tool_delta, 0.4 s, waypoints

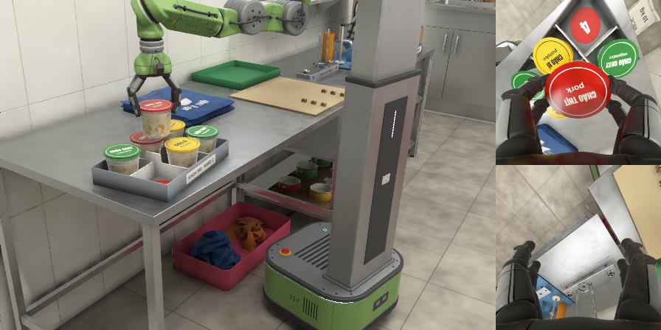R 522 400 2329, 0 100 0, -94 0 -35, 126, tips 18 -74 147, 18 74 147, -18 74 147, -18 -74 147. L -232 427 1323, 0 100 1, -94 1 -35, 76, tips 18 47 147, 18 -44 146, -18 -44 146, -18 43 146. Base. Camera 610, 1 40 91, 100 -2 0

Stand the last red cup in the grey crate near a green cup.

R500500500500500500500i500500500m500500500 L600516507499501500485t500484499i500525496m500525496r500473495 B500500500
